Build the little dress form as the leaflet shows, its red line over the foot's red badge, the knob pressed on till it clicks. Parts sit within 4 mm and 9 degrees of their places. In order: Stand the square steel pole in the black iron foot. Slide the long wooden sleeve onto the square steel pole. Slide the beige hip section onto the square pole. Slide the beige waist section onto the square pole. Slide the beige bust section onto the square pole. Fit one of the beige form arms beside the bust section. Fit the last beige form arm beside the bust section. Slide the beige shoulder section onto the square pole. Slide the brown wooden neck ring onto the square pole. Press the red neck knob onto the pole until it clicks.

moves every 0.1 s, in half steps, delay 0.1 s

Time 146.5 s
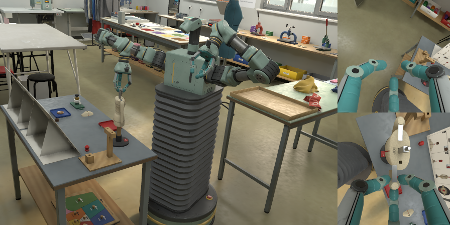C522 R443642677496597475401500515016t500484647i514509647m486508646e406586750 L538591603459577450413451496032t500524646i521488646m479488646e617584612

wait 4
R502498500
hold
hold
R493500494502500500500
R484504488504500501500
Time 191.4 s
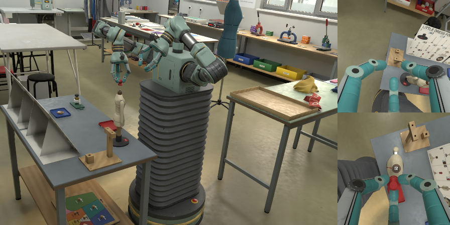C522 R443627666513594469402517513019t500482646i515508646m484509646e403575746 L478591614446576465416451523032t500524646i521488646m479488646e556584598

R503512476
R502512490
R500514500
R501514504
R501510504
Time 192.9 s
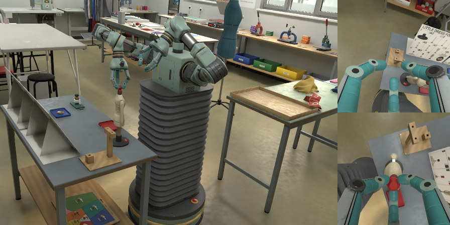C522 R443633661512595470402516513018t500482646i515508646m485508645e403578740 L479591614446576465416451523032t500524646i521488646m479488646e556584598

R500528502m527483481
R500530502m528484480
hold
R499530504
hold
R499528504
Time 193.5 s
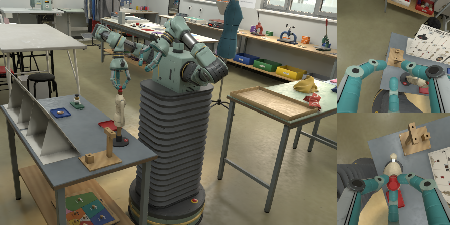C522 R443634661512595470402517513018t500482646i516507645m486508645e403578740 L479591614446576465416451523032t500524646i521488646m479488646e556585598

R501520504
R502510502
R502504502
R502502502502500500500
R501502504
hold
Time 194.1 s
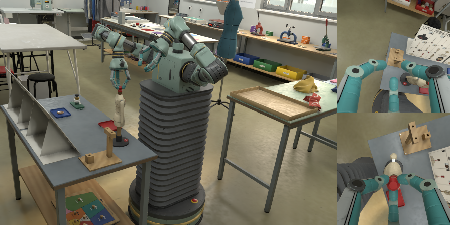C522 R443633661512595471402516513019t500482646i515508645m485508645e403578740 L478591614446577466416451523032t500524646i521488646m479488646e556584598

hold
hold
hold
R500498502
hold
hold
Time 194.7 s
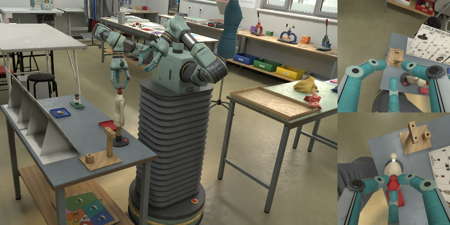C522 R443633661512595471402516513019t500482646i515508645m485508645e404578740 L478591614446576466416451523032t500524646i521488646m479488646e556584598

hold
Rt500520490i476486484m525486484
Rt500509496i489494494m511494494
Rt500499500i501500500m499500500
Rt500498500i501501500m498501500
Rt500497500i502501500m498501500
Rt500497500i503502500m497502500
Rt500493500i507504500m493504500
R501498504t500495500
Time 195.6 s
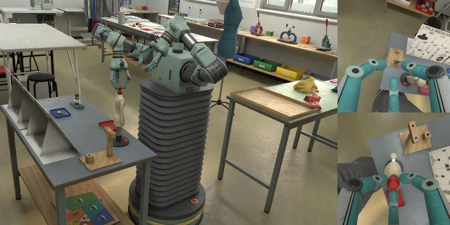C522 R443633661512595471402516513026t500478646i518509646m482510646e404578740 L478591614446576466416451523032t500524646i521488646m479488646e556584598

hold
Ri502502501m498501501
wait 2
R501484506t500492500i506504500m494504500
R500468508t500489501i508505500m491505500
R497444512
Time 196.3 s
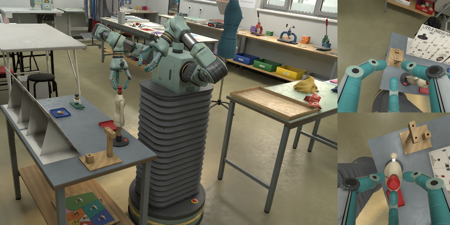C522 R443633661512595471402516513041t500472646i525514647m475514647e404577740 L478591614446577466416451523032t500524646i521488646m479488646e556584598

R499430514
R506420522t500499500
R516416528
R535416538
R547418547
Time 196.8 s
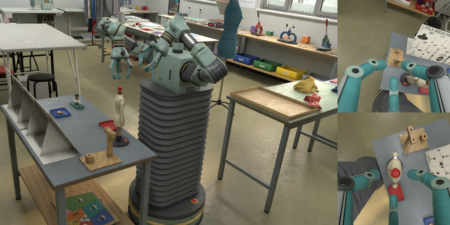C522 R444618664512595471402516513059t500463647i532519647m467518647e407569744 L478591614446576466416451523032t500524646i521488646m479488646e556584598

R551426548
R546436545
R534454534
R524470524
R512484513
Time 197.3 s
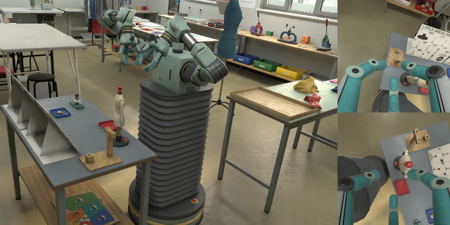C522 R454602674512595471402516513059t500463647i532519647m467518647e412560750 L479591614446576466416451523032t500524646i521488646m479488646e556584598

hold
hold
hold
hold
hold
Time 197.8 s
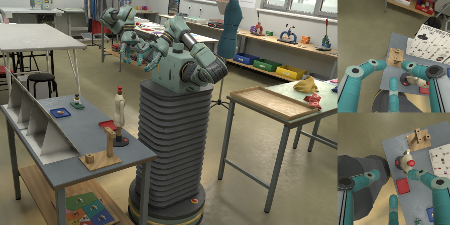C522 R455600675512595471402516513059t500463647i532519647m467518647e413558750 L478591614446577466416451523032t500524646i521488646m479488646e556584598

hold
hold
hold
hold
hold
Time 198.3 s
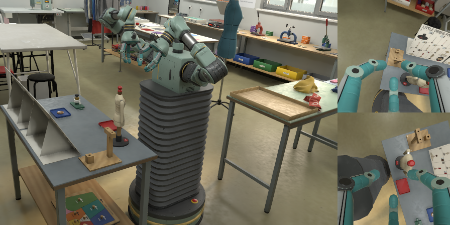C522 R455600675512595471402516513059t500463647i532519647m467518647e413558750 L478591614446576466416451523032t500524646i521488646m479488646e556584598

done
